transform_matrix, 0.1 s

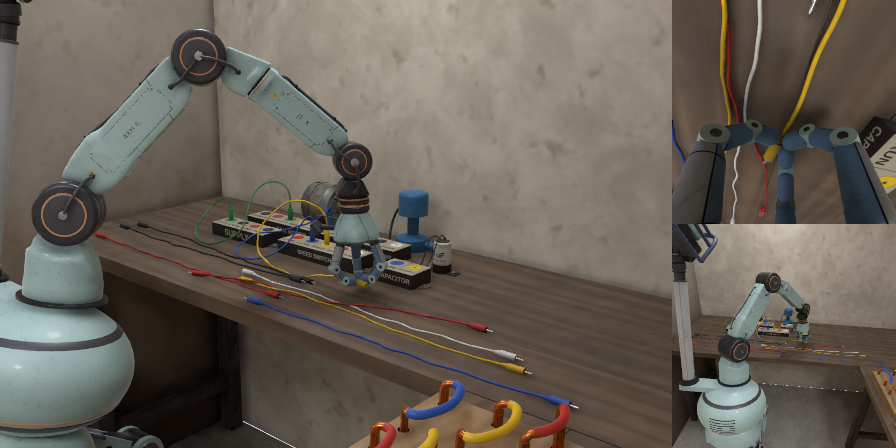R 373 -364 28, -3 -10 -99, 96 -27 0, 5, tips 0 -14 131, 5 4 130, -8 7 130. Base. Camera -760 -1315 560, 72 64 -26, 66 -75 -1
matrix: 0.268 0.963 -0.031 0.373 0.958 -0.270 -0.097 -0.364 -0.102 -0.004 -0.995 0.028; gripper: 0.005; thumb: 0.000 -0.014 0.131; index: 0.005 0.004 0.130; middle: -0.008 0.007 0.130
base: 0.000 0.000 0.000

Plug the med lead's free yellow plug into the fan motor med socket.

matrix: 0.268 0.963 -0.032 0.373 0.958 -0.270 -0.097 -0.363 -0.102 -0.005 -0.995 0.033; gripper: 0.000; thumb: 0.000 -0.008 0.128; index: 0.001 0.001 0.126; middle: -0.003 0.002 0.127
